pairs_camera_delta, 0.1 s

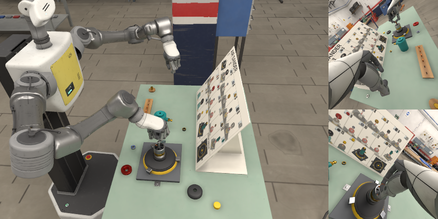R -21 120 1037, 12 75 66, 98 2 -20, 0, tips 18 43 122, 19 57 124, 7 49 68, -11 46 60. L 35 -206 1346, 5 75 66, -42 -59 69, 14, tips 16 -29 122, 18 -72 124, 7 -47 80, -11 -43 72. Base. Camera 910, -4 -75 -66

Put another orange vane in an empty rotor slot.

R: position x=+0 y=+3 z=+1 rotation rx=+0.4 ry=-0.7 rz=-0.7 grip=+1 thumb thumb_x=-1 thumb_y=+7 thumb_z=-3 index index_x=+1 index_y=-6 index_z=-3 middle middle_x=+0 middle_y=-1 middle_z=+1 ring ring_x=+0 ring_y=+0 ring_z=+0 | L: position x=+0 y=+0 z=+0 grip=-1 thumb thumb_x=+0 thumb_y=+0 thumb_z=+0 index index_x=+0 index_y=+0 index_z=+0 middle middle_x=+0 middle_y=+0 middle_z=+0 ring ring_x=+0 ring_y=+0 ring_z=+0 | base forward=+0 left=+0 turn_left=+0.0
